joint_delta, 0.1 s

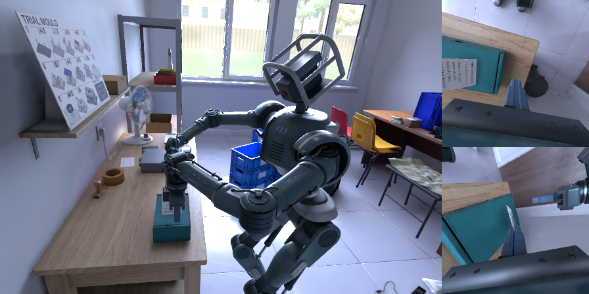R joints 78 41 -94 87 -40 41 -162, 512 -38 151, 4 86 -50, 4 50 86, 0. L joints 80 35 -81 92 82 -93 55, 496 151 141, 1 0 -100, 3 100 0, 0. Torso joints 360. Base. Camera 512 865 703, -19 -90 -38, -98 19 6

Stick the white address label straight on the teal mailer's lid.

R433499553482477509474501 L503472499479499498507501 T499 B500500500
